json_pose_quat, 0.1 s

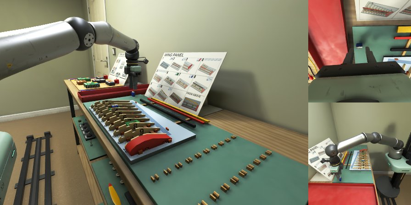R 657 366 70, 0 0 -100, 7 -100 0, 36. Camera 265 -420 250, 54 78 -30, 82 -57 1
{"arm": {"position": [0.657, 0.366, 0.070], "rotation": [0.000, -0.999, -0.033, 0.001], "gripper": 0.036}}

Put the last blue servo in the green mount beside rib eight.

{"arm": {"position": [0.657, 0.367, 0.067], "rotation": [0.001, -1.000, -0.031, 0.000]}}
